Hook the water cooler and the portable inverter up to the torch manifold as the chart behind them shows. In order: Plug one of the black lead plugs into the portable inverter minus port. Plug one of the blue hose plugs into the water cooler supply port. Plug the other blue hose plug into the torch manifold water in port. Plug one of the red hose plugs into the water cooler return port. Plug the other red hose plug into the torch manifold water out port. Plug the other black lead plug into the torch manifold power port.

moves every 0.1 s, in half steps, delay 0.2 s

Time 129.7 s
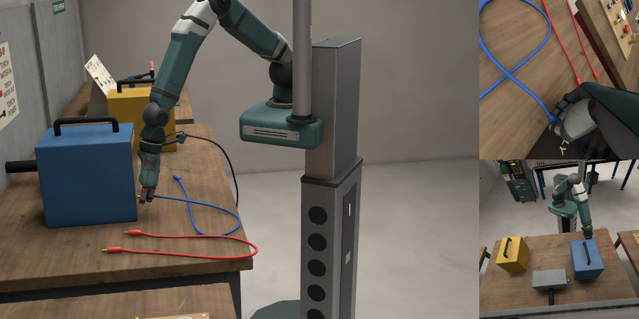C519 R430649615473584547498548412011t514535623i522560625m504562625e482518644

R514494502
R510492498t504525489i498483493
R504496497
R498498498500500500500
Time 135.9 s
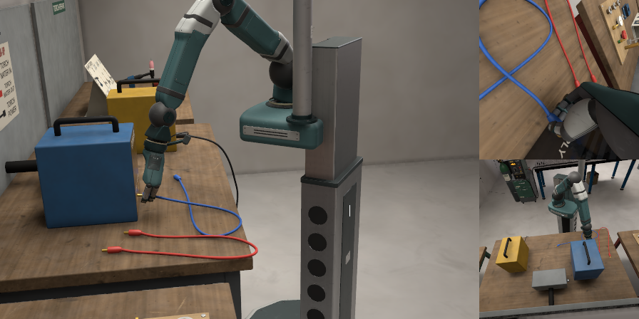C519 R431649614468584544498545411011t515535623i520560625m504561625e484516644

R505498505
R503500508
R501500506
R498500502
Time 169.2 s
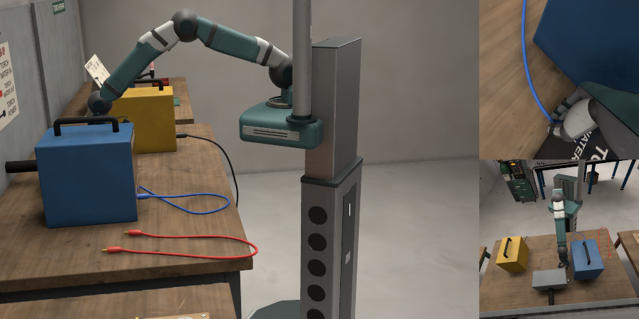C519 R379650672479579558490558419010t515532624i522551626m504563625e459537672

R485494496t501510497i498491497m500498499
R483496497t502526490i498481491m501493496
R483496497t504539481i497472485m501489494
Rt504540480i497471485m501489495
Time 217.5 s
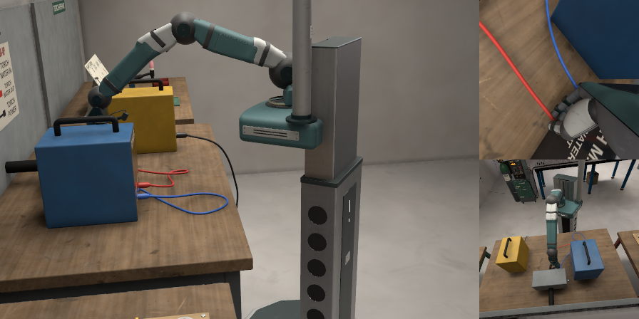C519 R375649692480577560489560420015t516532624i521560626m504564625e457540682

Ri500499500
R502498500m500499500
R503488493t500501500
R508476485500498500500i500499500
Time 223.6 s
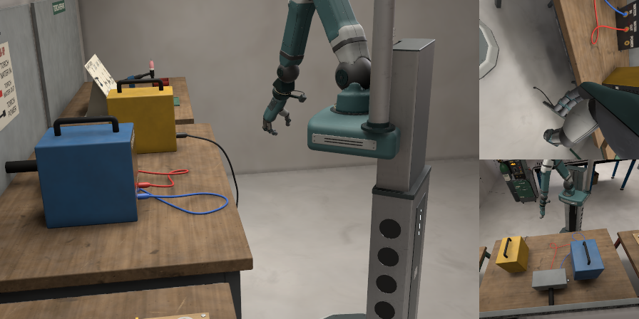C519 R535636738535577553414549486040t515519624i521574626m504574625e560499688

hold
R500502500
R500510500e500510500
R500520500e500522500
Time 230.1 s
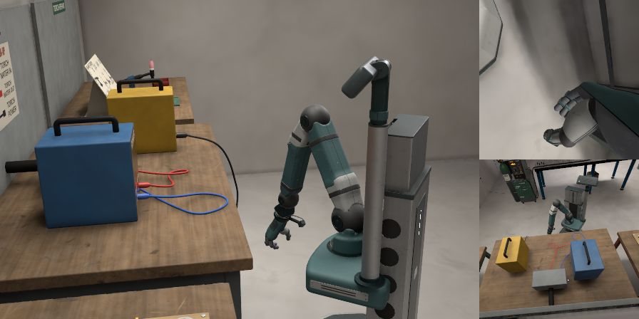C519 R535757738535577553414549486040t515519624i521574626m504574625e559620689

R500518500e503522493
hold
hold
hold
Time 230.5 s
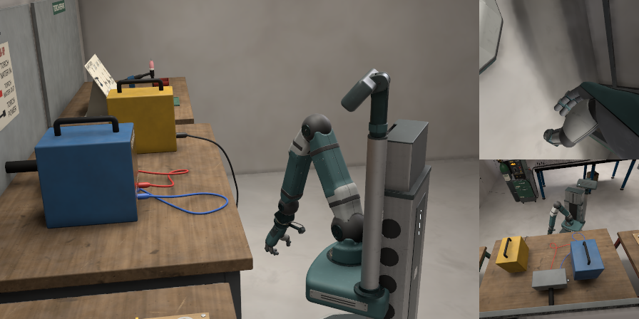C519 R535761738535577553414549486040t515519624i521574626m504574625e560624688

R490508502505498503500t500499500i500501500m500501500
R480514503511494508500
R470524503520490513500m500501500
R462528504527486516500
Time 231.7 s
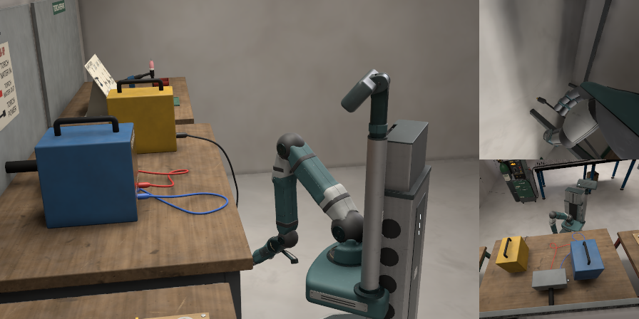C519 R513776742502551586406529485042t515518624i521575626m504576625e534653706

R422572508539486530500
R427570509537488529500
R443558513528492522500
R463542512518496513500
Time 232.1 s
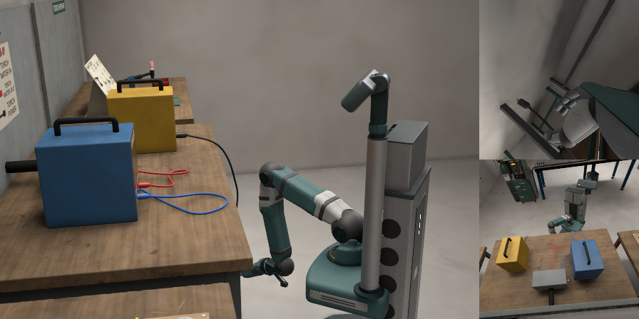C519 R498788745485524596403514481042t515518624i521575626m504576625e521684711

R481522509509498507500
hold
hold
R498500498
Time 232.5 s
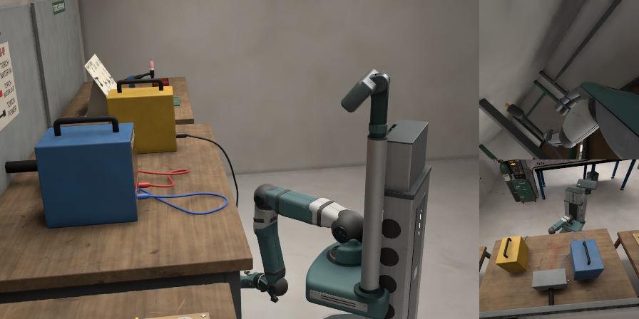C519 R491795748481512597402508480042t515518624i521575626m504576625e520695711

hold
hold
hold
R498500500
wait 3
R497516507503500504500t500501500i500499500m500499500
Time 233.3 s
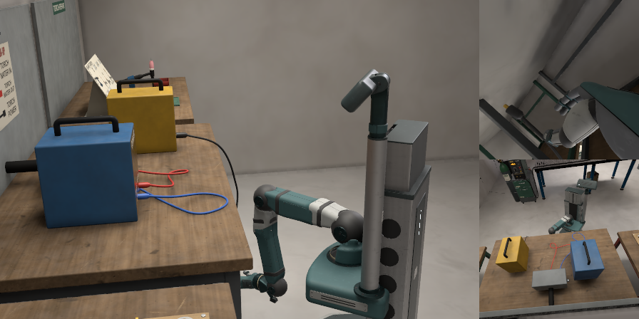C519 R491795747480512597402508479042t515518624i521575626m504576625e519695711

R494534515507502505500
R491550524509502505500
R490556530509502505500
R489558532509504505500
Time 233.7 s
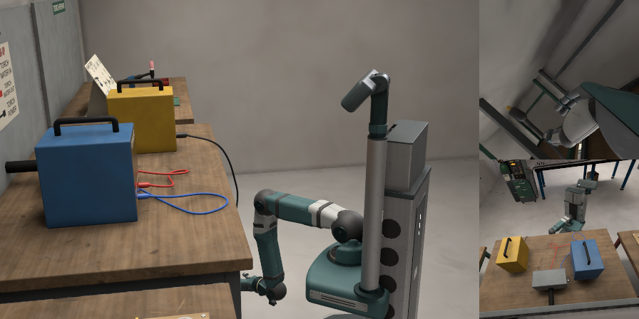C519 R489802751481506598402506481040t515519624i521574626m504575625e520703712

R489554534507504505500
R491542534505504503500
R494530529
R497516517500502500500
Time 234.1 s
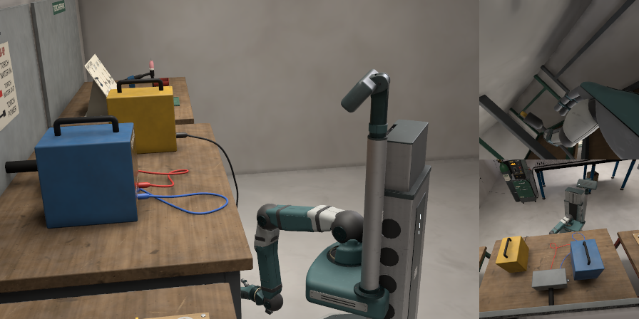C519 R488811758484501599401504484040t515519624i521574626m504575625e523717712

R499506506
hold
hold
R496504511500500498500
R491510524499502496500
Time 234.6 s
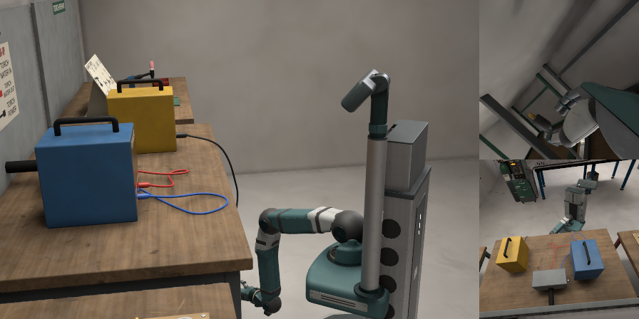C519 R487813760485501599401504485040t515519624i521574626m504575625e524719712

R489510534501504496500
R491508534501504496500i500499500
R493504533t501507499i500495499m500498500
R494502529498504498500t500503500i500497500m500497500
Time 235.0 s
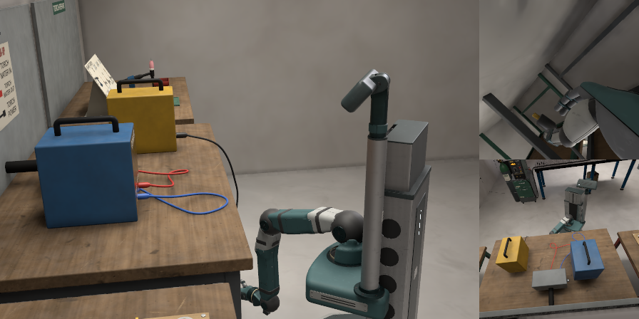C519 R485815766487501599401506487040t515519624i521574626m504575625e525720713

R497502519t501509499i500494499
R499500506t500499500i500501500m499500500
R500500500500500500500m500499500
hold
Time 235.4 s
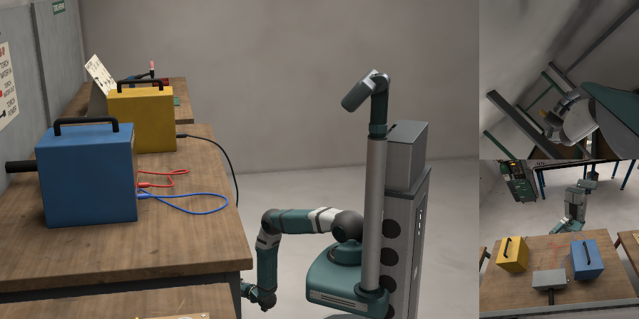C519 R485816770488502599401507488030t516526624i521569625m504572625e526720714

Rt500503500i500496500m500495500
Ri500496500
Ri500496500m500495500
Rt499503500i500496500m500495500
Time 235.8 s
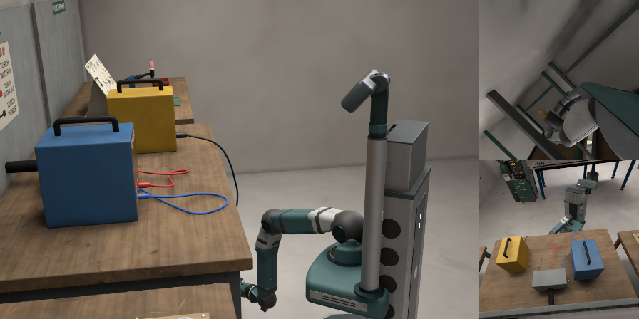C519 R485816770488502599401507488030t516525624i521569625m504569625e526720714

Ri500496500m500495500
Rt500503500i500496500m500495500
Rt500503500i500496500m500495500
Rt500498500i500496500m500501500
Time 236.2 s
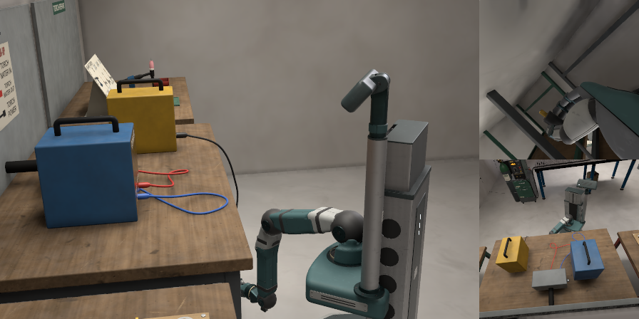C519 R485816770488502599401507488021t515528624i521564625m504563625e526720714

Rt500501500i500499500m500499499
Rt501515496i500493497m501495497
Rt503529490i499485494m501490496
Rt504535485i499479491m501487495
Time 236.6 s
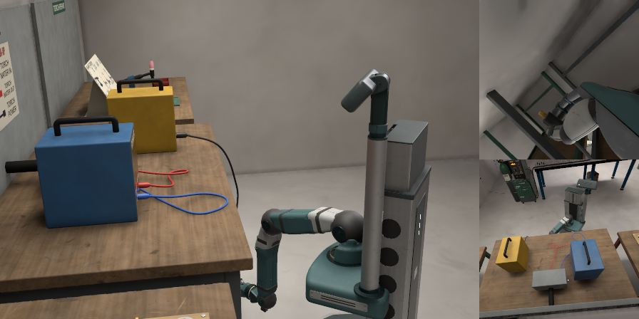C519 R485816770488502599401507488020t515527624i521562625m504562625e526720714

hold
Ri499479491m500486494
hold
hold
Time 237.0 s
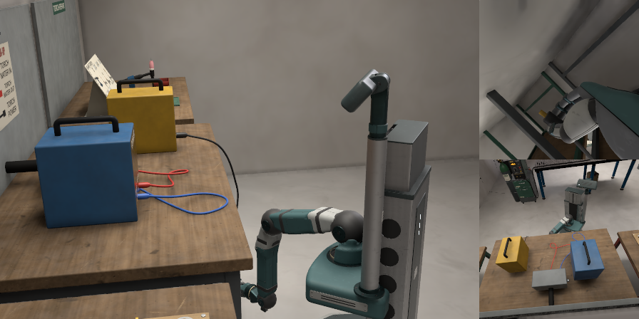C519 R485816770488502599401507488015t515531624i522561625m505562625e526720714

hold
R502488498498500502500
R504476497494500503500
R506458497486502504500
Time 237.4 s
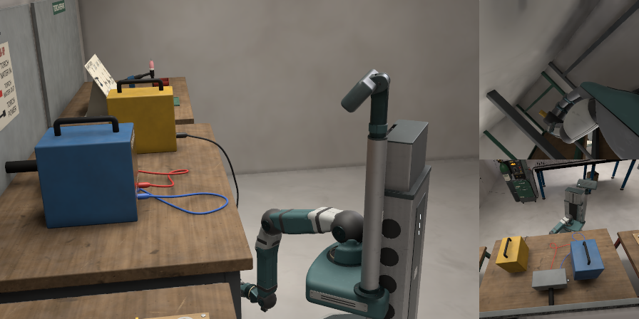C519 R485814770488502599401506488015t515531624i522561625m504561625e526720714

R508444497481502507500
R511424494476504512500
R513412494470506515500
R513402494464508516500
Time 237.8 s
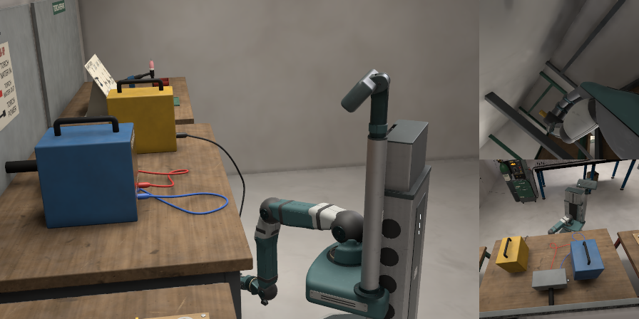C519 R487804769489514598401500489015t515531624i522561625m504561625e525704716

R513400494460510518500
R516398496457512523500
R516400496455514525500
R514402498456516529500
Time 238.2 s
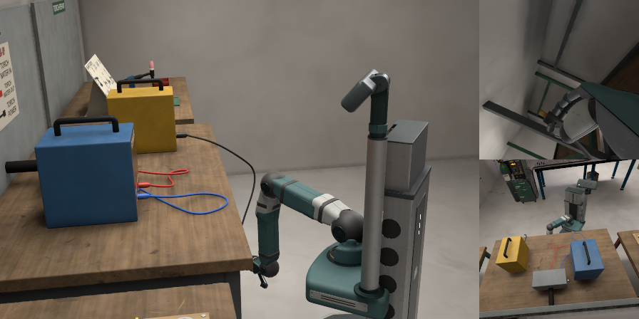C519 R490783766492543590402482500015t515531624i522561625m504561625e528677715

R514404498458518531500
R514410498461520534500
R514414498463520536500
R514418500466520540500
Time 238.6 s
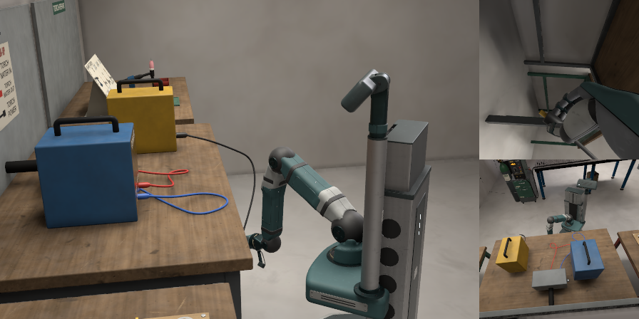C519 R492764765490565575409463520015t515531624i522561625m504561625e536654709

R514418500470520541500
R514422498472520543500
R514424498474518544500
R514426498477518546500
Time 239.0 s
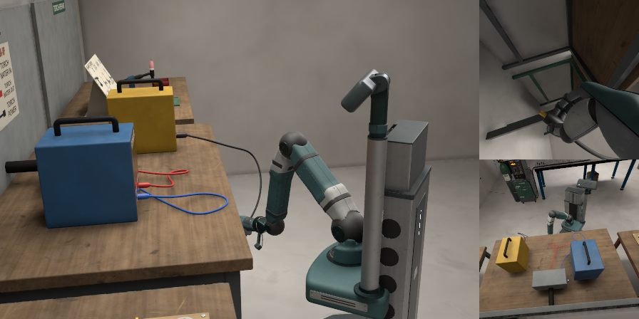C519 R494750764480575563425447540015t515531624i522561625m504561625e545640702

R514424500477518546500
R514426500479516548500
R514426498481514547500
R514428498481512549500
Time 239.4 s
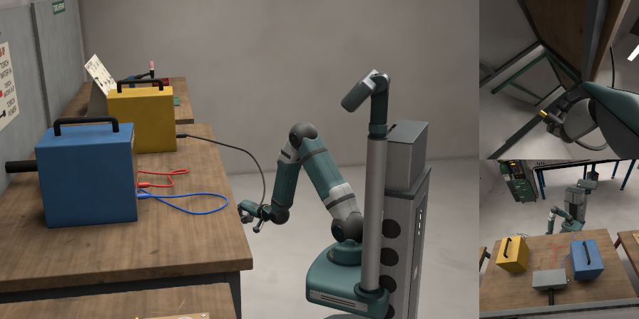C519 R496735763462575554451434557015t515531624i522561625m504561625e552631695

R514426498480512552500
R512428500480510552500
R514428498481508549500
R514428498481506549500
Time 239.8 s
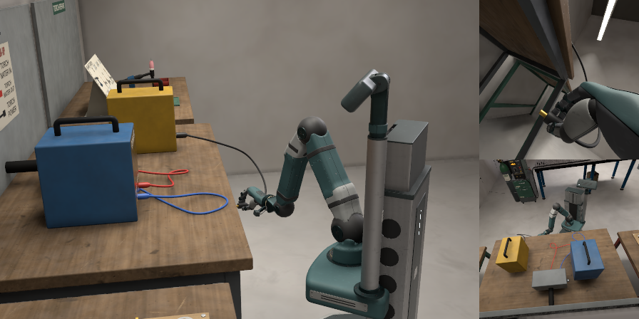C519 R498719762441565548482431570015t515531624i522561625m504561625e559625689

R514428498482506551500
R512430500482504551500
R510432500484502551500
R510438498487500545500
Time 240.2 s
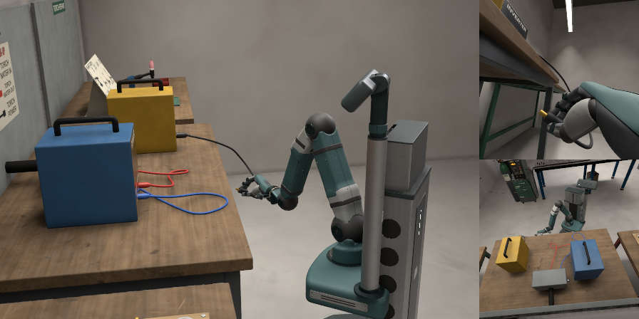C519 R500701761420543543511441580015t515531624i522561625m504561625e564621683

R510446498488500538500
R508458499490498530500
R504470499493498523500
R502484502
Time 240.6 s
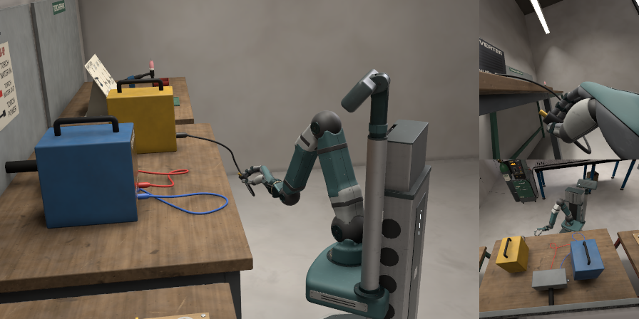C519 R501691761412526540524452584015t515531624i522561625m504561625e567619678

R502494502499500504500
hold
hold
Rt504533486m501485493
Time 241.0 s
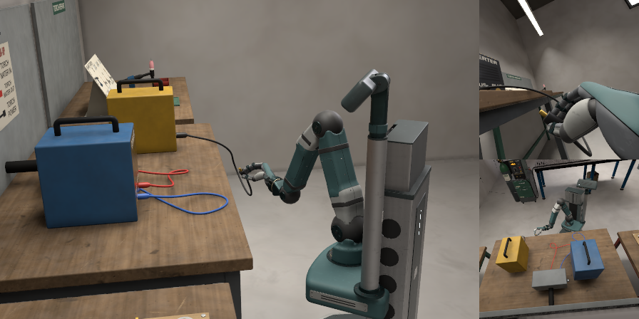C519 R501689761411522539526454585015t515531624i522561625m504561625e568619678

hold
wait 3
R502498502
R502494502
R502486500e500486500
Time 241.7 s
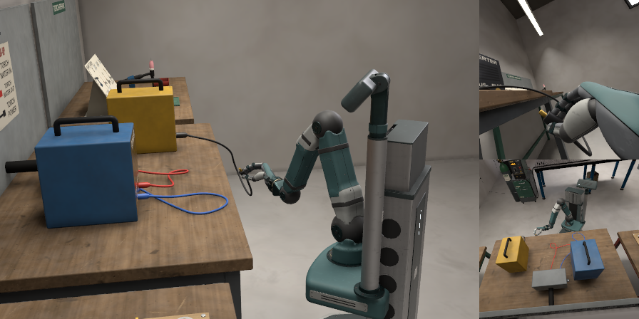C519 R501689761411522539526454585015t516531624i522561625m505561625e568619678

R500478500e498478502
R500472500e497470505
R500470500e498468502
R502462500e500462500
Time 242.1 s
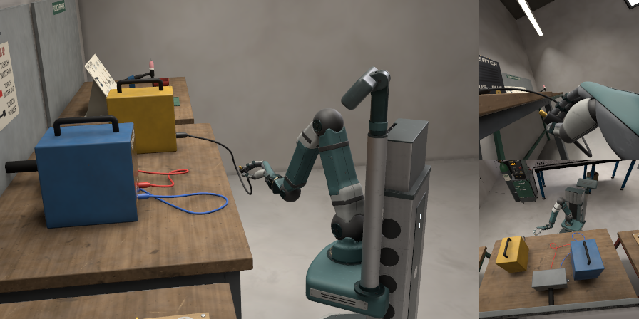C519 R501686761411522539526454585015t516531624i522561625m505561625e568615678

R500454502e502458498
R500448502e505454493
R500448500e505454493
R502452500e503456495
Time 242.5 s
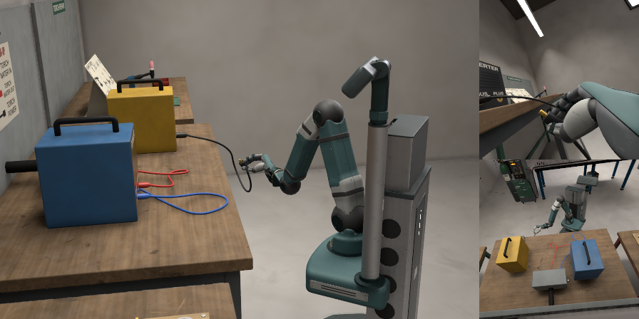C519 R501677761411522539526454585015t516531624i522561625m505561625e568606677

R502454500e502456498
R500458500e500458500
R500458500e500458500
R500460502e498460502
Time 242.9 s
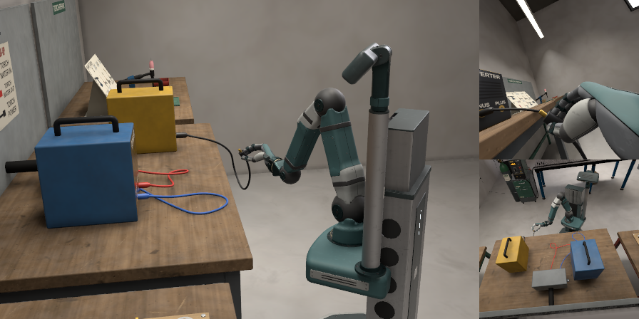C519 R501666760411522539526454585015t516531624i522561625m505561625e569597676

R502458502e500458502
R500456500e500456500
R500458500e500456502
R500456500e500456500
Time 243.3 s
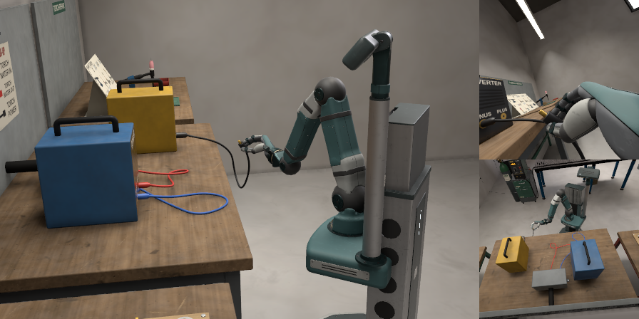C519 R501657761411522539526454585015t516531624i522561625m505561625e569588676

R502456502e500456500
R502458500e498456502
R500456500e500456502
R500456500e500456500
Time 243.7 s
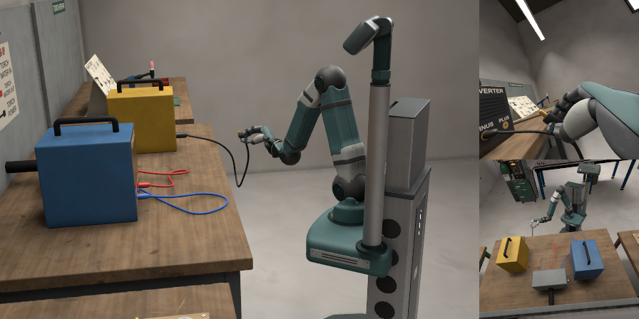C519 R501649761411522540527454585015t516531624i522561625m505561625e569579676

R500456500e500458500
R500460502t505533486i498480492e498458502
R500456502e500456500
R502454500e500456500
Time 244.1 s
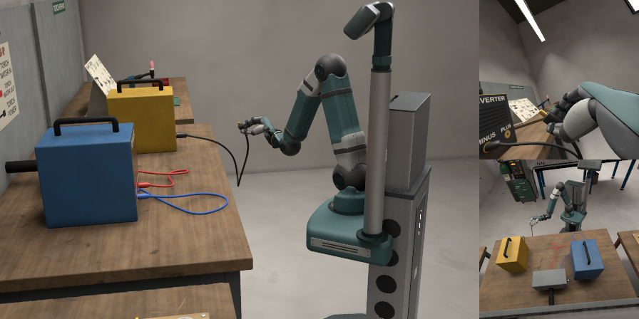C519 R501639761411522539526454585015t516531624i521561625m505561625e569570677

R502452500e502454498
R500456500e500456500
R500458500t500532485e498458502
R500456500e500456500
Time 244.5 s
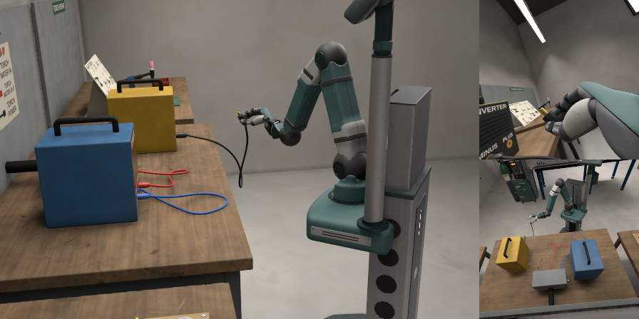C519 R501631761411522539526454585015t519531624i520562625m505560625e569561676

R500456500e500456500
R500456500t499532486i500478491e500456500
R500456500e500456500
R502454502e502456500
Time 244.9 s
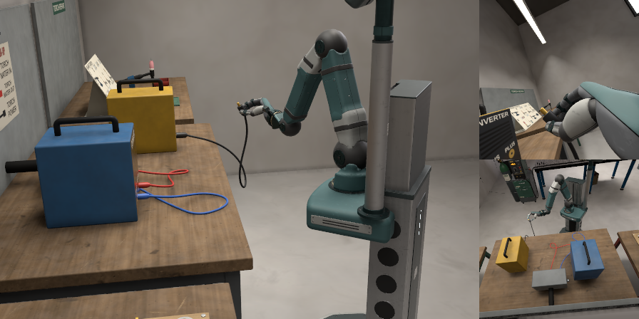C519 R501622761411522539526454585014t519531624i520562625m505560625e569552677

R502456500e502456500
R500456500e500456500
R500456500t498532486e500456500
R500458500e500458502
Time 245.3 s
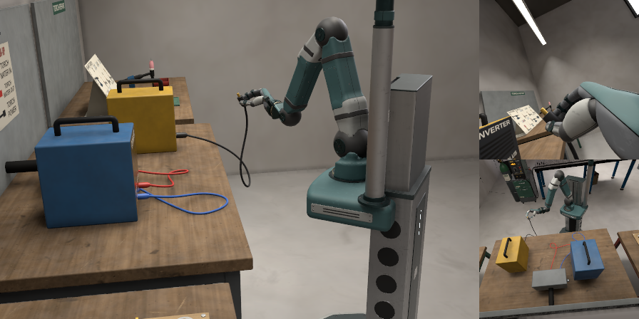C519 R501612761411522539526454585014t519531624i518562625m505560625e569542676

R500458500e500458500
R500458500e500458500
R500456500t498532485e500458500
R502456500e500456500
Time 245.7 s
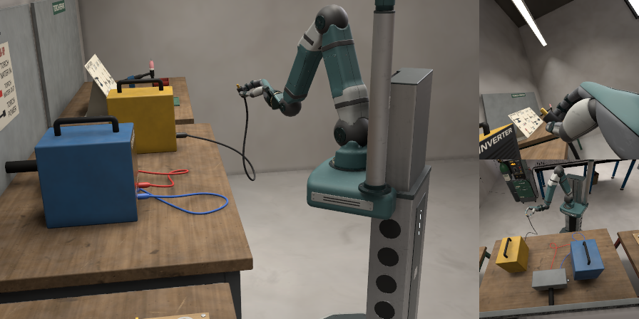C519 R501604761411522539526454585015t518531624i518562625m504560625e569534676

R502456500e500456502
R500460502e497456505
R500466502t498532486e493460509
R500472500e495466509
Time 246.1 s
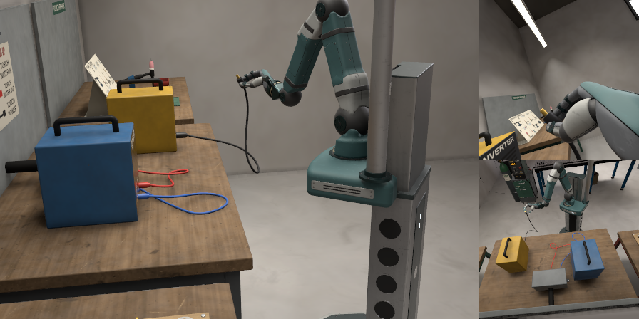C519 R501594761411522539526454585015t517531624i518561625m504560625e569525677

R500476500e499474504
R500484500e500484500
hold
hold
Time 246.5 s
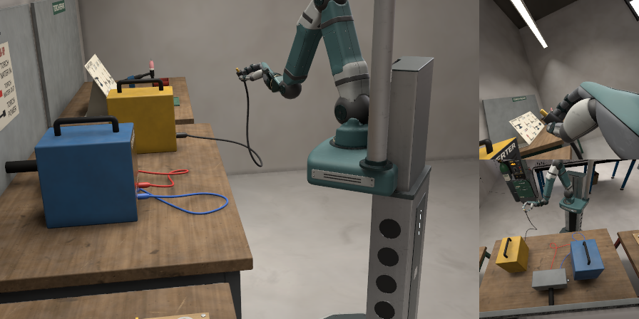C519 R501590761411522539526454585015t515531624i518561625m504560625e568519678

hold
hold
hold
B504500504
B514500513
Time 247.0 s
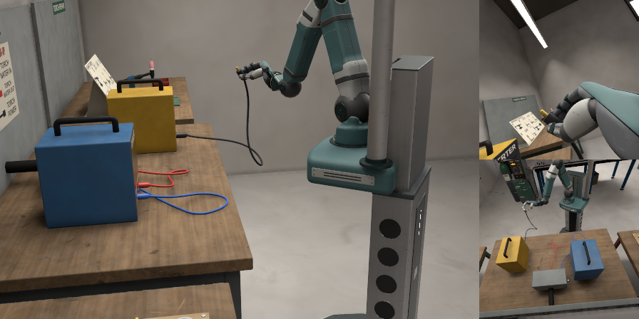C519 R501589761411522539526454585015t515531624i518561625m504560625e568519678

Rt499532486 B528501525
R494500501 B542501536
B553502545
B561503552
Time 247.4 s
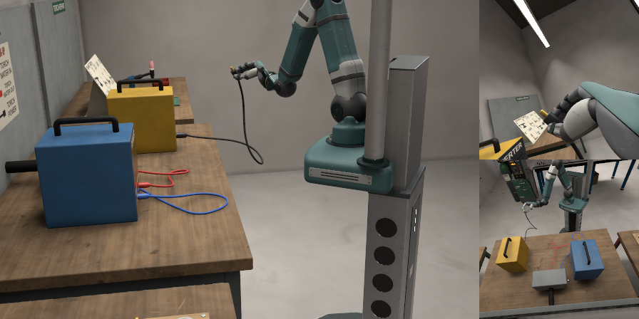C519 R489589759409521535522454586015t514531624i518561625m504561625e557519681

R498500500 B565503556
B564503554
B559503551
B552502546
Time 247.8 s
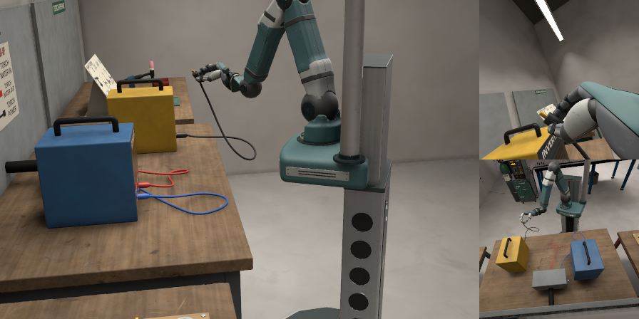C519 R451589752405522521509454588015t513531624i518560625m504561625e529519684

R502498498 B541502535
B529501524
B514501511
R504498501
